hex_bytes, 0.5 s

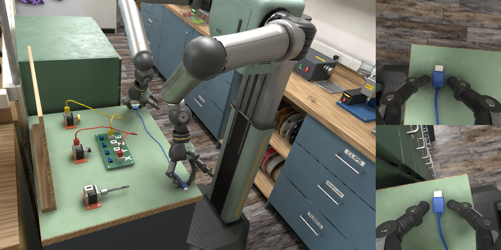R -132 737 1172, -16 91 39, 94 1 35, 26, tips 0 -23 145, 23 103 129, 0 21 146, -23 103 129. L 97 736 725, 18 91 -38, -89 -1 -45, 24, tips 0 22 145, 23 -103 129, 0 -20 147, -23 -103 129. Base. Camera 755, 9 56 82, 99 -15 0

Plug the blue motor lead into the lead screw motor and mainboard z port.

7FE801804800800800FA48008327FF8008008008007B57F88008008007FB802804800800800FFF8007487BB80082E82780090E79280082A829800800800
